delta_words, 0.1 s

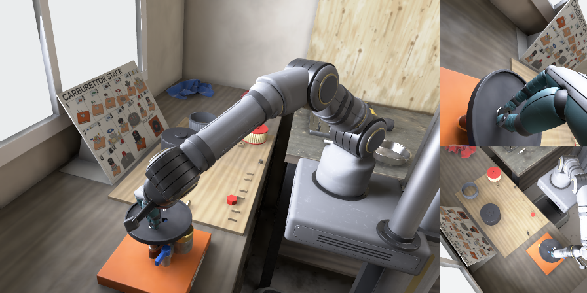R -95 460 484, 13 99 10, -61 0 80, 2, tips 14 29 105, 13 50 106, 5 38 54. Base. Camera 1430, 4 49 87, 100 -9 0

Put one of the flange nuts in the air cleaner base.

R right 1 down 1 cw 3 close 2t500508498i501492498m500500500 B500500500
